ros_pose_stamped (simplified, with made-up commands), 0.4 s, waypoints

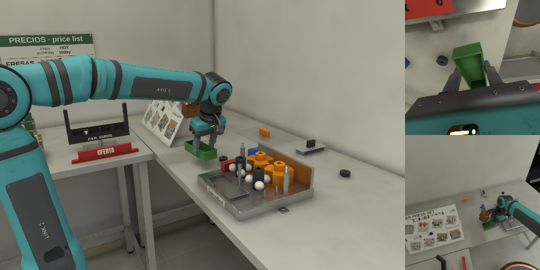R 417 322 77, -14 29 -95, -88 -47 -1, 51. Camera 341 -631 446, 7 95 -32, 100 -9 -3
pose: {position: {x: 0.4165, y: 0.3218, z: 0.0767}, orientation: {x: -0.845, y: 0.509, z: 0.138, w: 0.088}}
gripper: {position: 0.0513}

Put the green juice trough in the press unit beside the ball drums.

pose: {position: {x: 0.4070, y: 0.1970, z: 0.1193}, orientation: {x: -0.830, y: 0.529, z: 0.133, w: 0.117}}
gripper: {position: 0.0444}
